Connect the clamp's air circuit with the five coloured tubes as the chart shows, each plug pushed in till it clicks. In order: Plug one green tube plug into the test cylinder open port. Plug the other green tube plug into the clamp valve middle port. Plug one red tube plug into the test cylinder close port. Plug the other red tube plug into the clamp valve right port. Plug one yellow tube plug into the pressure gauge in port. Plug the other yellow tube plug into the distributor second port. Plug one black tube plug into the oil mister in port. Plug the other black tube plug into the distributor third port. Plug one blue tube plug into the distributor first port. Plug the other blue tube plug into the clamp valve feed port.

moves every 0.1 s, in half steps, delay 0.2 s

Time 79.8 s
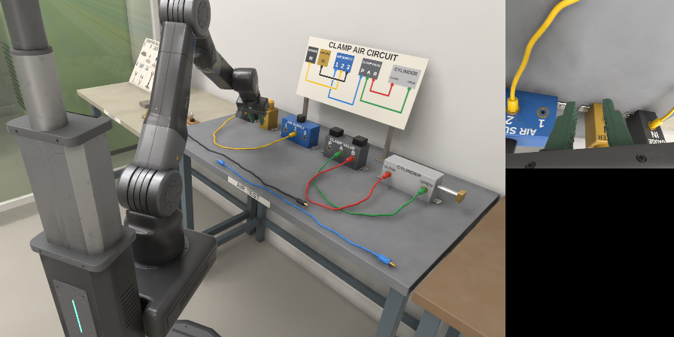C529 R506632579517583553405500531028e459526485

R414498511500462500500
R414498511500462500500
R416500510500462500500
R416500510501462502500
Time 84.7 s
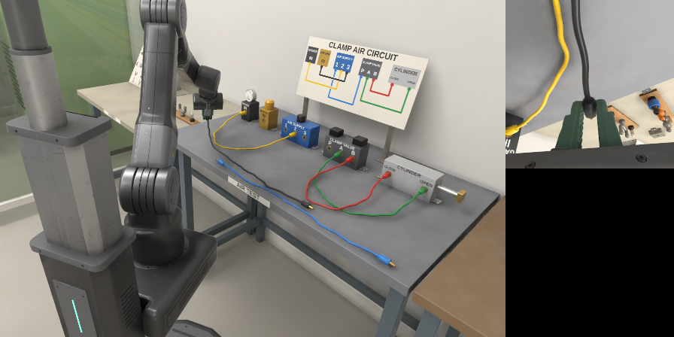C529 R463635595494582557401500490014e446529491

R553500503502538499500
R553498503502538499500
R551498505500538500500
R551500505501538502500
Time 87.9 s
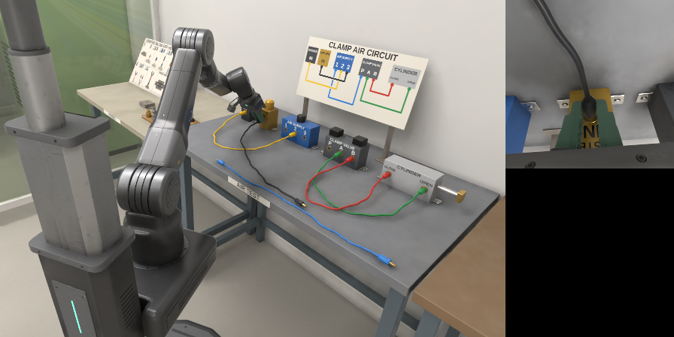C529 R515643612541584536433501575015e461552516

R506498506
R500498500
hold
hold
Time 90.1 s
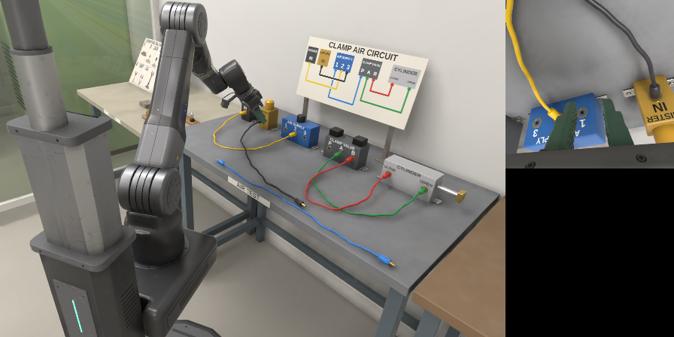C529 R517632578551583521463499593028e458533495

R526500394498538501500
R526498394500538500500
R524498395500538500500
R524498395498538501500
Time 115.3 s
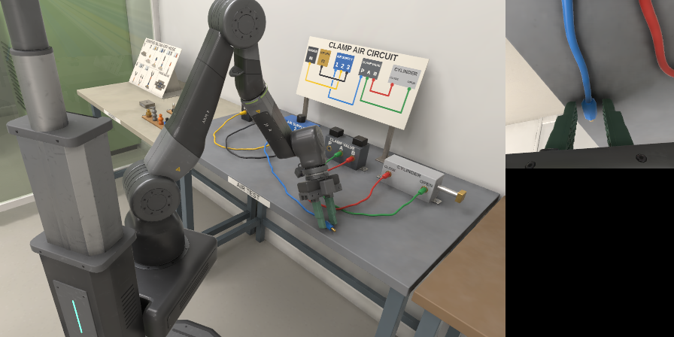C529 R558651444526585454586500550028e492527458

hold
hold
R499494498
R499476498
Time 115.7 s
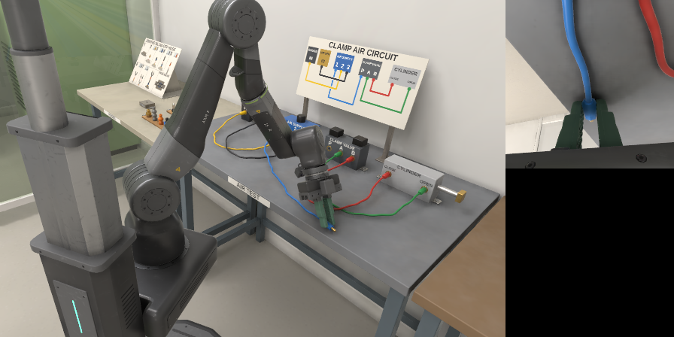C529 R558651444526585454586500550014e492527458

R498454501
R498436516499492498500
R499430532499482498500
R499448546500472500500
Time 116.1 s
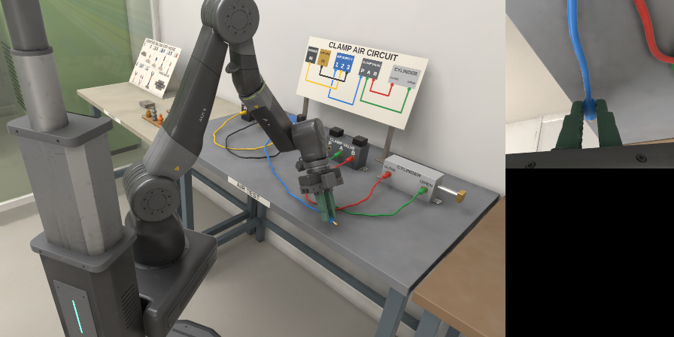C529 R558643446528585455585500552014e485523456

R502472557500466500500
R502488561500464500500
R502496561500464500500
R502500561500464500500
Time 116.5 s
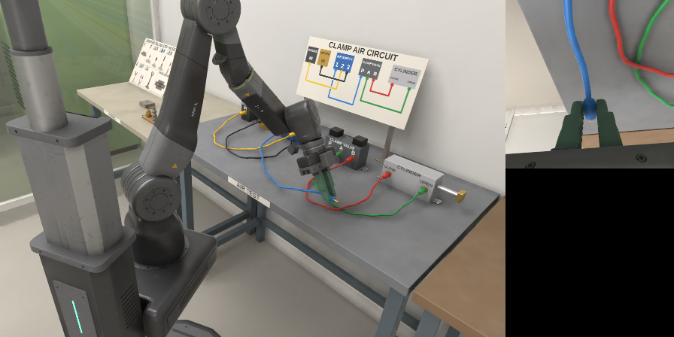C529 R558635457538585463570500571014e477520455

R502500564502464499500
R502500564502464499500
R499500563502464499500
R499500563502464499500
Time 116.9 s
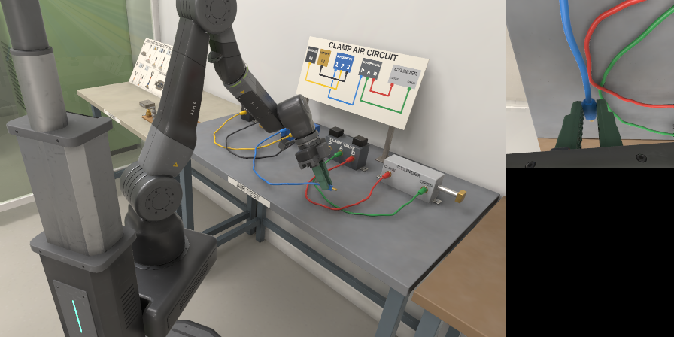C529 R559635471547584474548500588014e476520458

R499498563502464499500
R500498562500464500500
R500500562500464500500
R498500562502464499500
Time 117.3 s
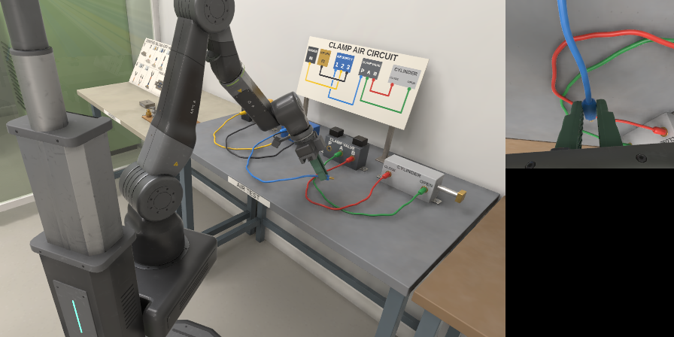C529 R559635485553584488523500597014e475520460

R496498563502464499500
R499498563500464500500
R499500563500464500500
R496500563502464499500
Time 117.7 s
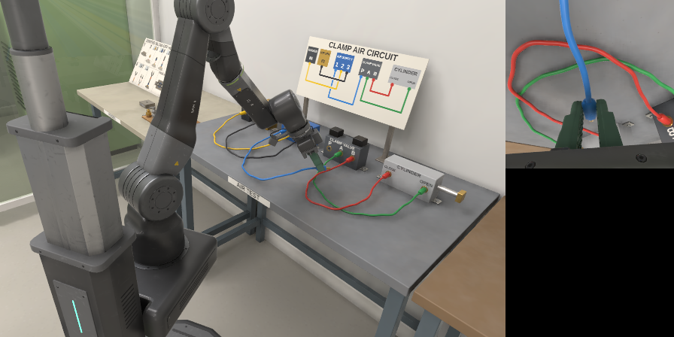C529 R559635499554584503495500600014e475521463

R496498563502464499500
R498498562502464499500
R496500563500464500500
R496500563500464500500
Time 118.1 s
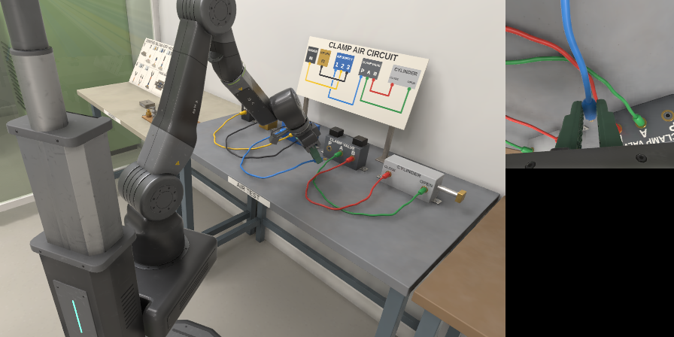C529 R559635513552584518468499595014e475522466

R496500563502464499500
R500502565502464499500
R504508567499464498500
R513520559499474498500
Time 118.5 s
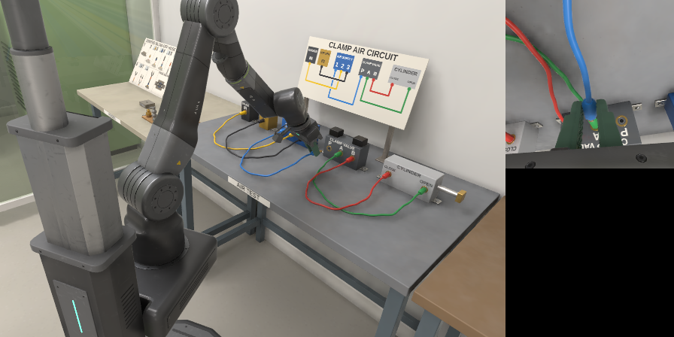C529 R559636527545583532444499583014e477525471

R521530546500486500500
R524528532500494500500
R518520519
R507508507
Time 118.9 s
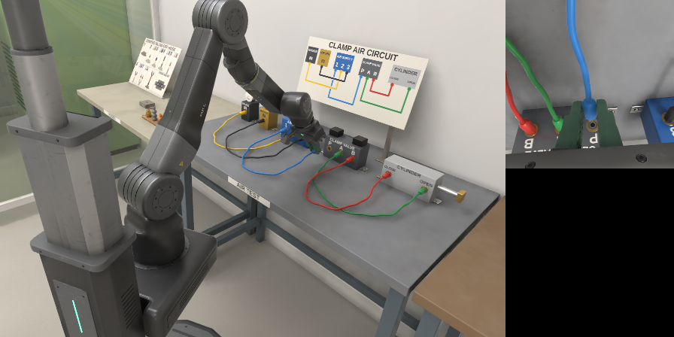C529 R563642538541583537433500575014e483530478

R500502500
R499498498
hold
R500498500
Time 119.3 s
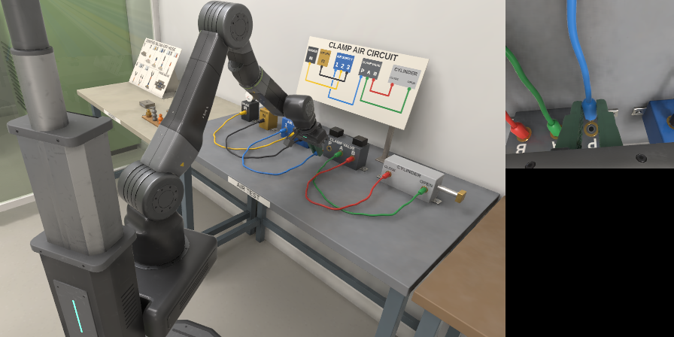C529 R565643540541583537433500575014e485532480

R508498504499498503500
R518498512498498504500
R521498517
R521498517
R518496517
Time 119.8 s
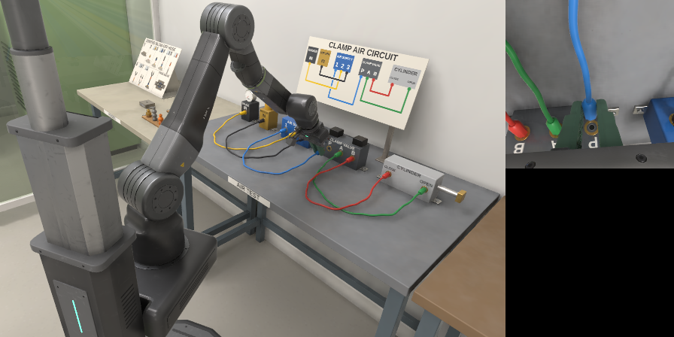C529 R568643542539584536433500574014e487534481

R514496514
R512498511
R512498511
R512498511
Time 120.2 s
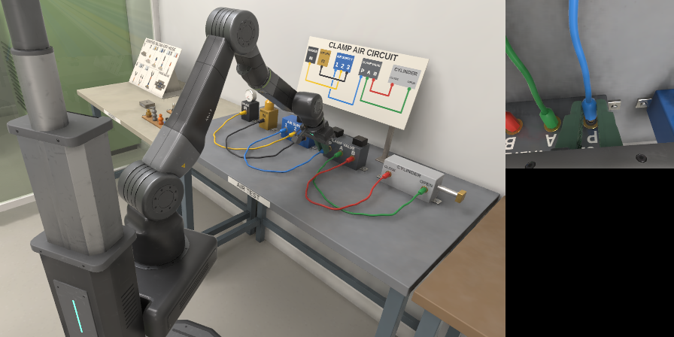C529 R572643545539585536433500574014e489536483

R512498511
R512498511
R513498513
R512498511
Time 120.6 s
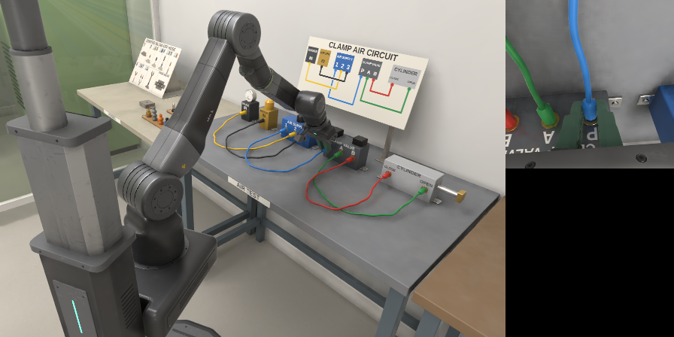C529 R573643546539585535433500574014e490537484

hold
R501498502
R495498496
hold
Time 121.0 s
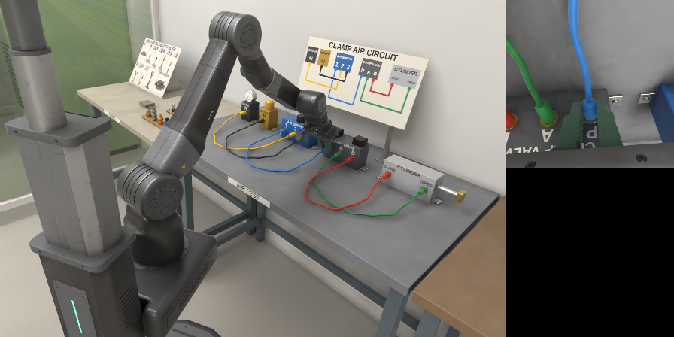C529 R574643547539585535433500574014e491538485

R495498496
hold
hold
R495498496500500500514
hold
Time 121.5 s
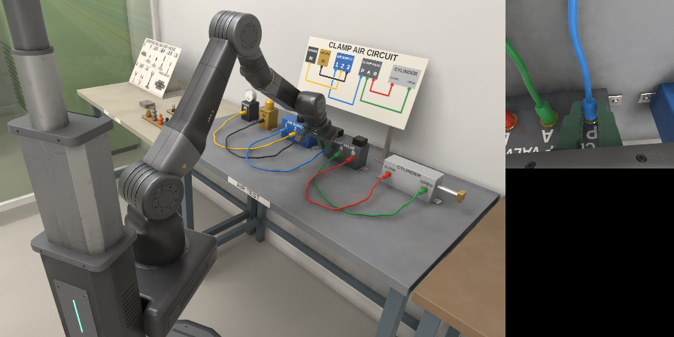C529 R574643547540584536433500574014e490537484

hold
hold
hold
hold
R494488494
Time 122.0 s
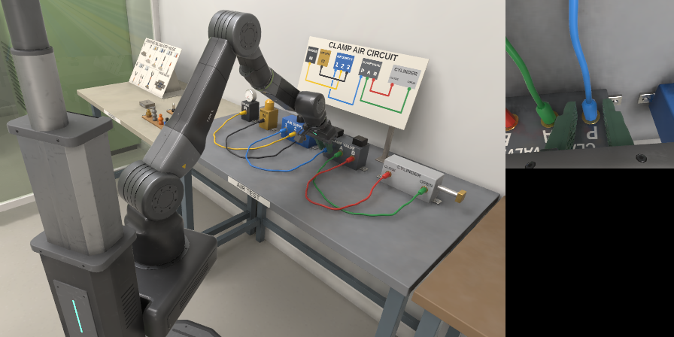C529 R573643547540584536433500574028e490537484

R484472487
R472454476500500500503
R462438468
R453432459500500500509
R447432453
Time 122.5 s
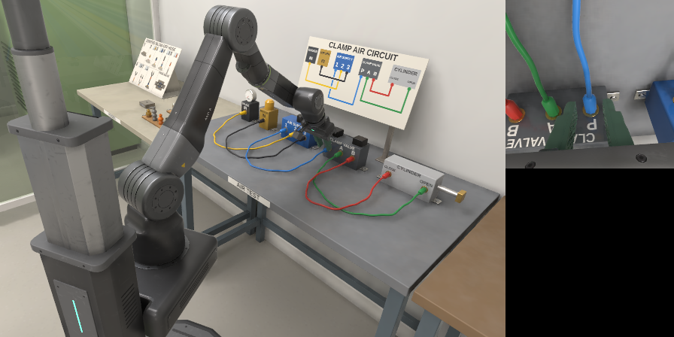C529 R569636543540584536433500574028e484530478

R444434451500500500509
R442434449
R441434448498500501508
R440434446
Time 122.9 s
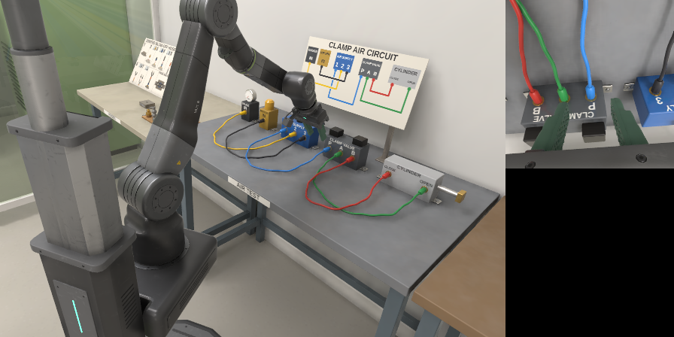C529 R558622533540584537433500574046e471520464

R446442452500500500505
R456452459
R472468473
R488486489
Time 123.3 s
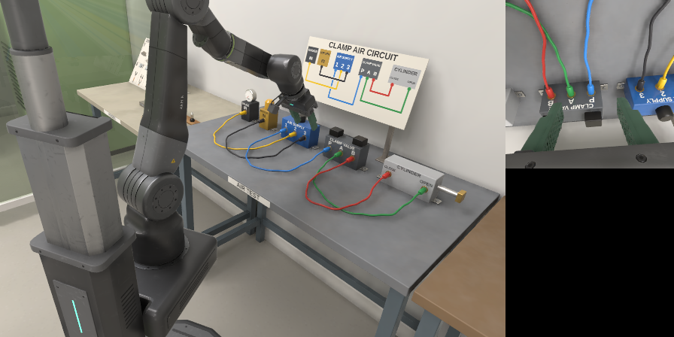C529 R546609522540584537433500574059e458515450

hold
hold
hold
hold
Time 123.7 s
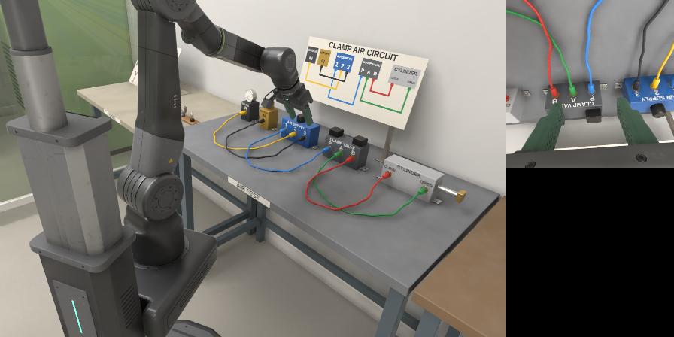C529 R544606520540584536433500574059e456514448

hold
R497498499
hold
hold
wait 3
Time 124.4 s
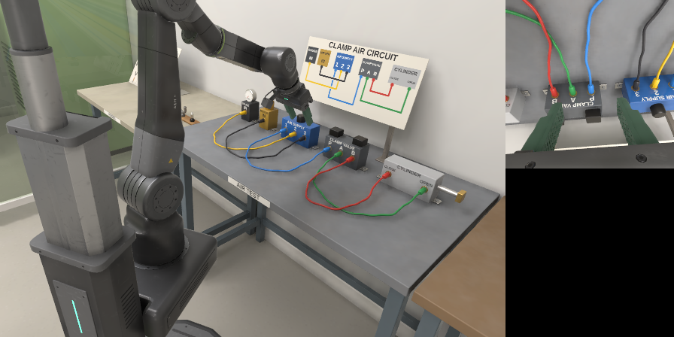C529 R544606520540584536433500574059e456514448

hold
hold
hold
hold
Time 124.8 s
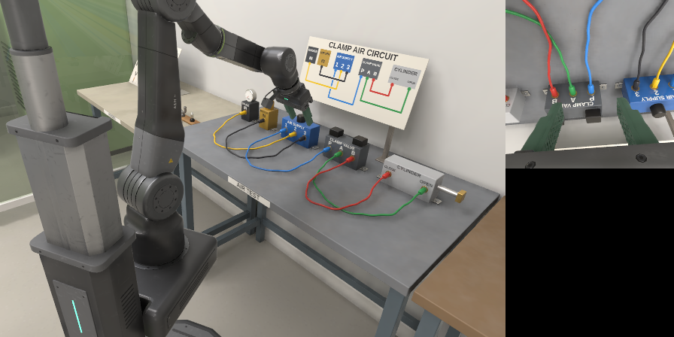C529 R544606520540584536433500574059e456514448

hold
hold
hold
hold
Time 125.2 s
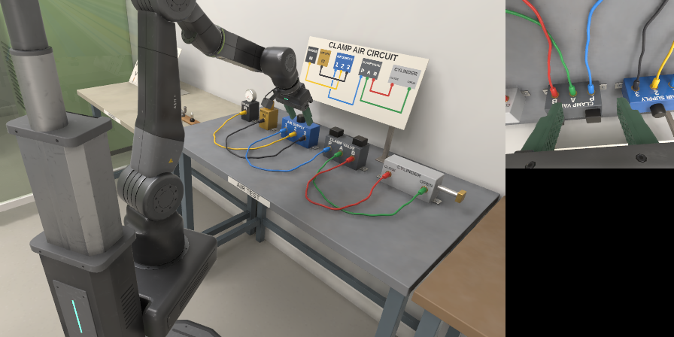C529 R544606520540584536433500574059e456514448

done
